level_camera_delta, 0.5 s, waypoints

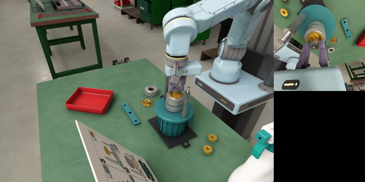R 111 346 500, 0 100 0, -100 0 -4, 23. Camera 1364, -1 58 81, 100 2 0

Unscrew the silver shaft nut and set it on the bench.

R508500490500369500477
